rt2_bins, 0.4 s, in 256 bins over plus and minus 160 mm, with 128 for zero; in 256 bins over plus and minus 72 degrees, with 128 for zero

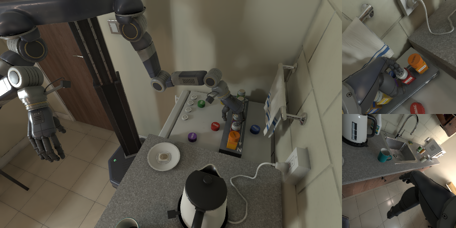R 423 -161 302, 0 0 -100, 100 0 0, 96, tips 15 -12 123, 21 106 124, 4 106 125, -13 107 122, -28 104 102. L 432 540 131, 3 2 -100, -76 -64 -4, 43, tips 15 -17 124, 23 -75 125, 6 -75 125, -10 -40 66, -22 -39 59. Base. Camera 910 113 791, -68 18 -71, 32 94 -7

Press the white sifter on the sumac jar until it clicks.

0 128 128 128 128 128 128 0 128 128 128 128 128 128 128 128 128 128 128 128 128 128 128 127 127 122 128 128 128 135 128 128 128 128 127 128 128 127 129 128 128 128 128 128 128 128 128 128
